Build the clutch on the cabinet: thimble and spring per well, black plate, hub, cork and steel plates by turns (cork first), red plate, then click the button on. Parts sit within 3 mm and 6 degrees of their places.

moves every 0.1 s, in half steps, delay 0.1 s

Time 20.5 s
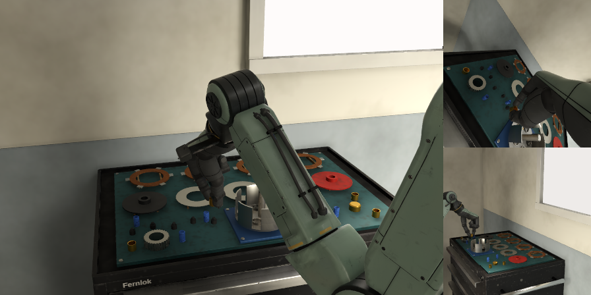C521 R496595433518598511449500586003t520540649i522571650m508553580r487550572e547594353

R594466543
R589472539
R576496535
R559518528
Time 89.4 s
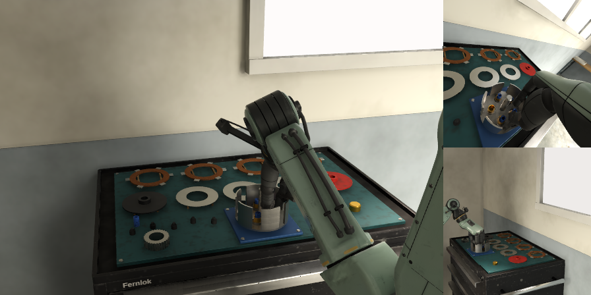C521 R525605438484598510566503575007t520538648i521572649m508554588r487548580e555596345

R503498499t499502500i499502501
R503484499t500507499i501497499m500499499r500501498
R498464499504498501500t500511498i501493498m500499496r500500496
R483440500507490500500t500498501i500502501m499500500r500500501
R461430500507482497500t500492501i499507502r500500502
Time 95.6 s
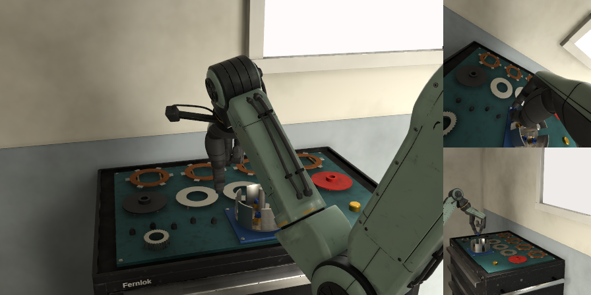C521 R500592443497600500504500600000t519542649i522567651m508553580r487550572e542591360

R566490506499510497500
R538506504
R516516501t503507498
R504514501
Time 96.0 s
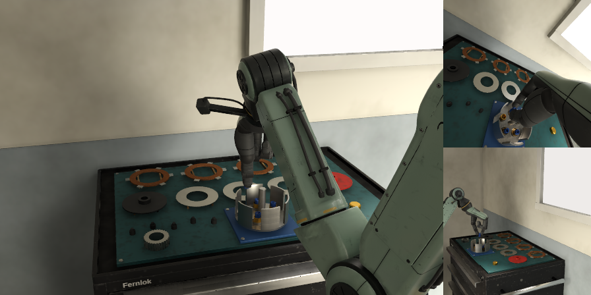C521 R512592443498600500509500600000t519542649i522567651m508553580r487550572e547592359

R502508501
hold
hold
hold
hold
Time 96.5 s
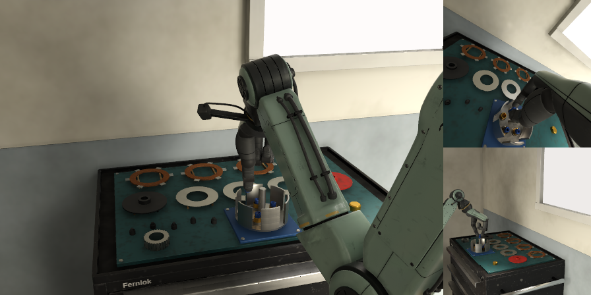C521 R512593444498600500509500600000t520541649i522567651m508553580r487550572e548593358

hold
R498516499
R498532499502500501500t501507498
R500540500
R500542500
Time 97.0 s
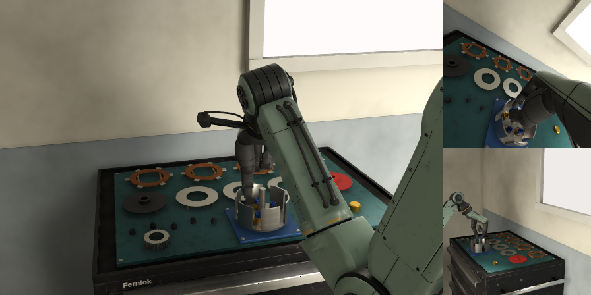C521 R512598444498600500509500600000t520541649i522567651m508553580r487550572e549594356

R500534500
R501522498
R500516500
R500514500t500505499i500494498
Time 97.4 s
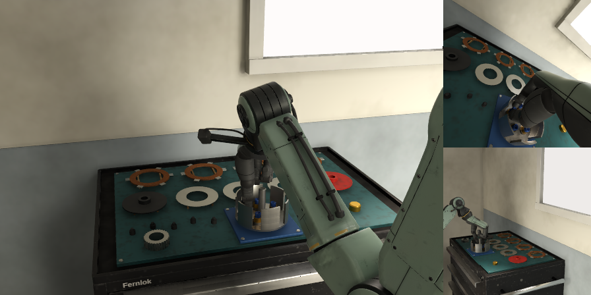C521 R512604444498600500509500600000t520541649i522567651m508553580r487550572e551595351

R500508500t500502500i500498500
Rt500499500i500501500
hold
hold
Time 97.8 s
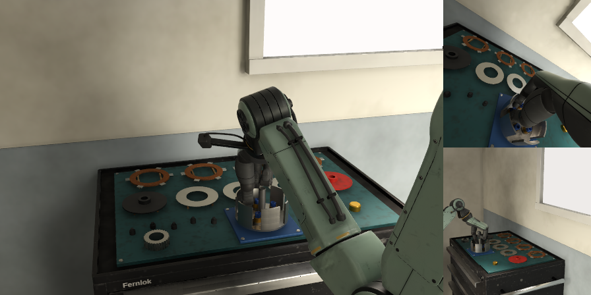C521 R512606444498600501509500600002t520540649i522568651m508553580r487550572e552595350

Rt501499500i500501500
Rt501497500i500503500
Rt500493500i499509499m500500502r500499502
Rt499496499i499507499m500498504r500499505
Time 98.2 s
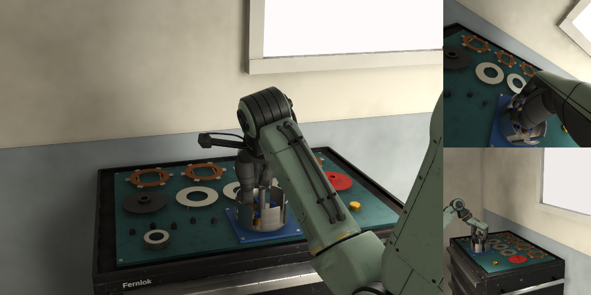C521 R512606444498600501509500600005t520538649i522570651m508553580r487550572e552595350

Ri499504499m500498505r500499506
Rt500499500m500500506r500500505
Rr500500503
Rt501500500i500501500m500501504r500500502
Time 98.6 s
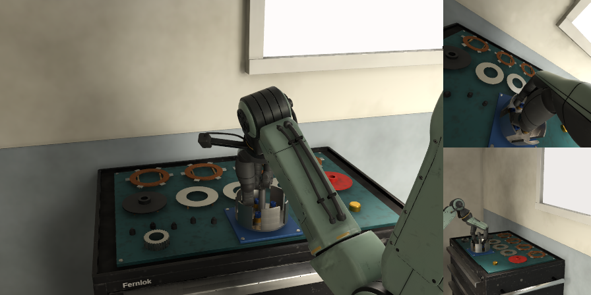C521 R512606444498600501509500600007t519537648i521574650m508552586r487549578e552595350

Rt501504499i500497499m500500501r500500499
Rt501503500i500498500m500500498r500500497
Rt500504499i500496499m500500496
R500496500t501507498i501494498r500500496
R500486500t500498501i500503501m500500503r500500503
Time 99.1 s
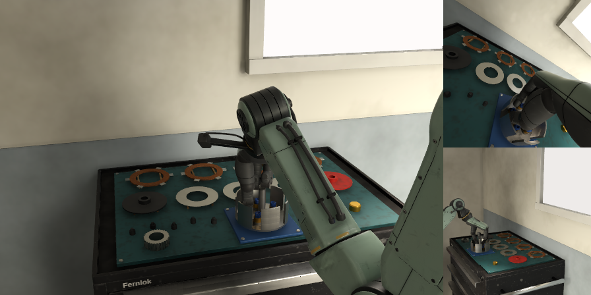C521 R512606444498600500509500600003t520540648i521571649m508553586r487549577e552595350

R500474500i499506502m500499504
R497464501i499506502
R488456504m500500502
R480452508t500498500i500501500
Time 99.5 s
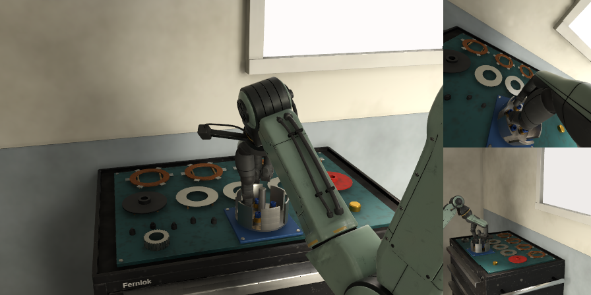C521 R512601444497600501510500600006t520538649i521574650m508552588r487548579e550594353

R469462510t500495500i499505500
R458476512t500492500i499508500
R451492515498502499500t500490500i499510500
R448504516t500489500i499511500
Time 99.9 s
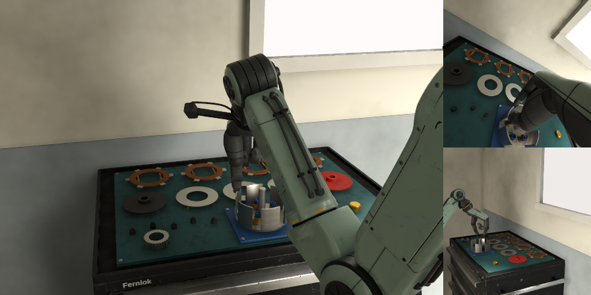C521 R505593446498600501510500600013t520534649i521578650m508552590r487549579e544592361

R447512514t500489500i499511500
R448516516t500488500i499511500
R447516517503500499500t500488500i500511500
R448516516t500488500i500511500
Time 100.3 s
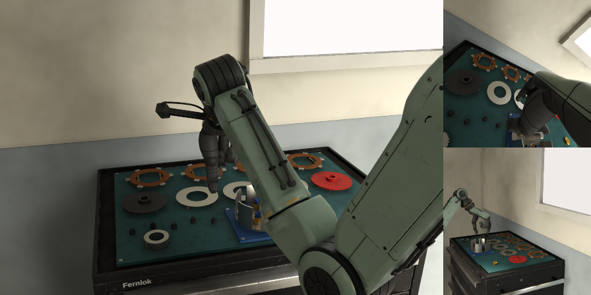C521 R493595449498600500510500599033t519520649i519592650m508552590r487549579e538589365

R448516516t500489500i500511500
R448516516t500489500i500511500
R448516516500500500500t500489500i500511500
R448518516t500490500i500510500
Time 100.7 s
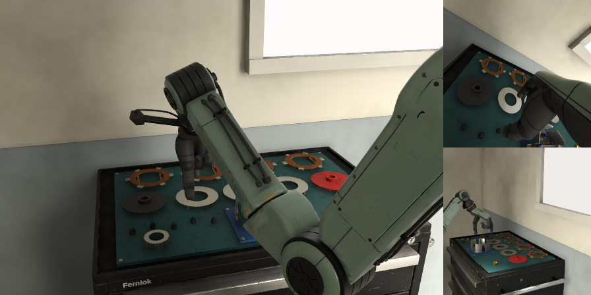C521 R482598453499600501511499599054t519506649i519606650m508552590r487549579e532587367

R448516516t500493500
R448516516
R448516516503500499500
R451516515
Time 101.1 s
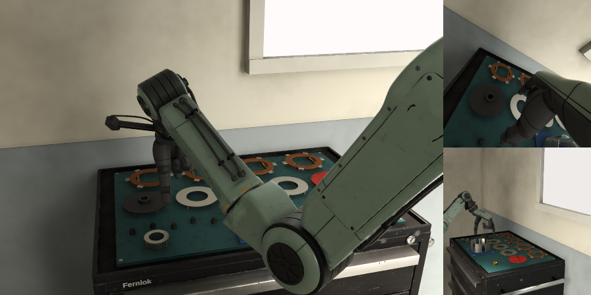C521 R470602456500600500511500599069t519496649i519616650m508552590r487549579e526583371

R454516514
R458512512
R464510510500502500500
R473508508
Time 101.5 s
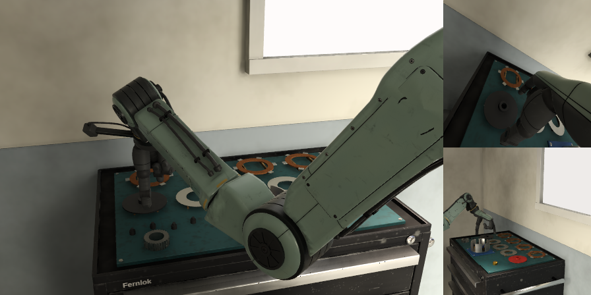C521 R460606460500600501511499599070t519496649i519616650m508552590r487549579e520579373

R484506506
R492502502
R497500501
hold
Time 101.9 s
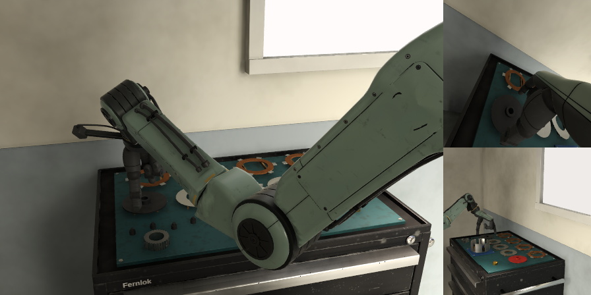C521 R455607461501600501512499599070t519496649i519616650m508552590r487549579e517577375

R500500500
hold
hold
R500500500
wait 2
R498510499
R498522499
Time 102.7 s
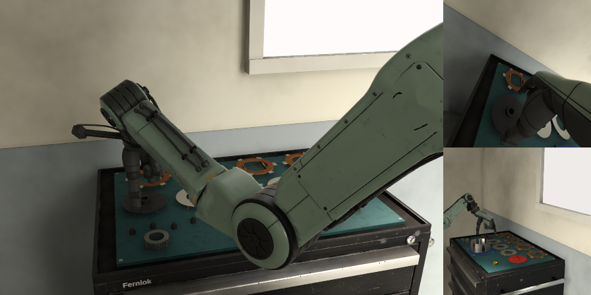C521 R455607461500600501512499599070t519496649i519616650m508552590r487549579e517577375

R499528497
R500526500
R500520500
R500512500
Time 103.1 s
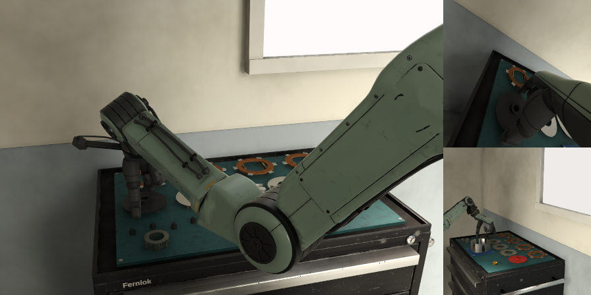C521 R455613461501600501512499599070t519496649i519616650m508552590r487549579e517578374

hold
hold
Rt500505501i500495501m500500498r500500499
R500500500t500510502i500490502m500499496r500500496
Rt501513502i501488502
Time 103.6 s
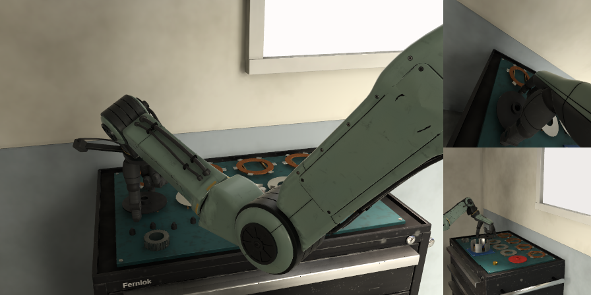C521 R455614461500600501512499599069t519496649i519616651m508552589r487549579e518578374

Rm500500496r500500496
Rm500500496r500500497
Rt500510501m500500496r500500497
Rm500500496r500500497
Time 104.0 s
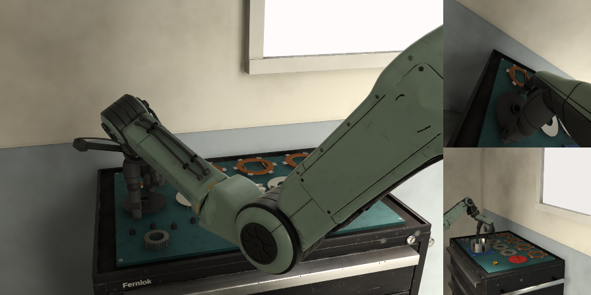C521 R455614461500600501512499599063t519499650i520611652m508552584r487549574e518578374

Rm500500496r500501497
hold
R502500501m500501497r500501497
R502496501
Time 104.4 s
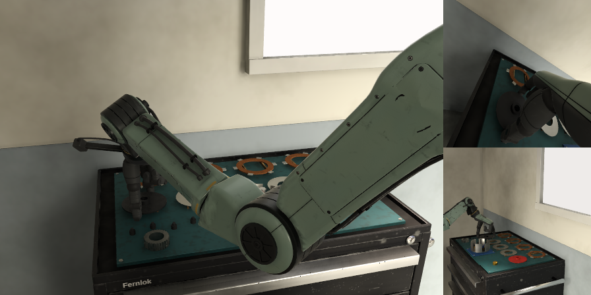C521 R455614460500600501512499599063t519499650i520611652m508552579r487549571e518578374

R500488500
R503478499502500501500i500492501m500501498r499501498
R518472495
R541470489500502500500
